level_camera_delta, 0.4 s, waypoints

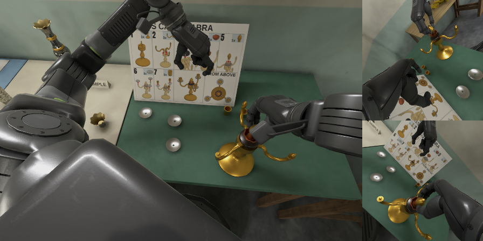R 177 390 210, -1 100 0, -14 0 99, 20, tips 15 29 124, 24 65 126, 6 64 125, -10 43 56, -22 41 51. L 28 388 415, 0 100 -1, -92 0 40, 40, tips 15 -9 116, 15 -84 117, 6 -44 74, -10 -40 66, -21 -39 59. Base. Head 35 57. Camera 609, -2 85 52, 100 2 0

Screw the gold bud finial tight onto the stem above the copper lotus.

R498501500500606499485t502513497i499492498m500494498r500500500l500500501 L499500500500500500501t500500500i500500500m500500500r500500499l500499499 B500500500
